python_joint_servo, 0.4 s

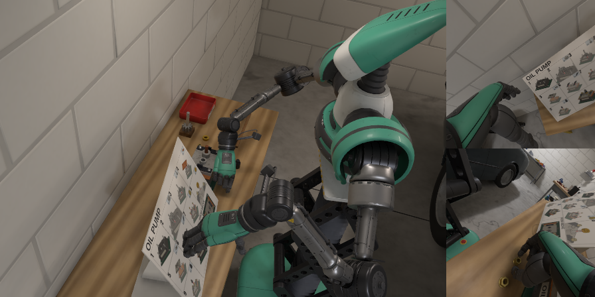R joints 38 40 -66 101 79 -57 -49, 351 -28 15, -2 3 -100, -7 100 3, 13, tips 15 27 124, 15 67 125, 6 43 71, -10 40 63, -21 40 58. L joints 2 57 41 118 66 -101 4, 373 466 342, 0 0 -100, -100 0 0, 96, tips 15 12 123, 21 -106 124, 4 -106 125, -13 -107 122, -28 -104 102. Torso joints 369. Base. Camera 390 1023 1132, 0 -74 -67, -99 -9 11
right.servo_j([0.667, 0.696, -1.146, 1.767, 1.378, -0.997, -0.863])
right.gripper.move(0.013)
right.move_thumb(0.015, 0.027, 0.124)
right.move_index(0.015, 0.067, 0.125)
right.move_middle(0.006, 0.043, 0.071)
right.move_ring(-0.010, 0.040, 0.063)
right.move_little(-0.021, 0.040, 0.058)
left.servo_j([0.031, 0.990, 0.717, 2.053, 1.157, -1.768, 0.069])
left.gripper.move(0.096)
left.move_thumb(0.015, 0.012, 0.123)
left.move_index(0.021, -0.106, 0.124)
left.move_middle(0.004, -0.106, 0.125)
left.move_ring(-0.013, -0.107, 0.122)
left.move_little(-0.028, -0.104, 0.102)
torso.move(0.369)
base.move(0.000, 0.000, 0.000)

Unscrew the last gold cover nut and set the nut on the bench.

right.servo_j([0.670, 0.702, -1.143, 1.778, 1.380, -1.003, -0.858])
right.gripper.move(0.017)
right.move_thumb(0.015, 0.023, 0.124)
right.move_index(0.015, 0.066, 0.125)
right.move_middle(0.006, 0.043, 0.074)
right.move_ring(-0.010, 0.040, 0.066)
right.move_little(-0.021, 0.039, 0.060)
left.servo_j([0.032, 0.991, 0.716, 2.053, 1.157, -1.768, 0.070])
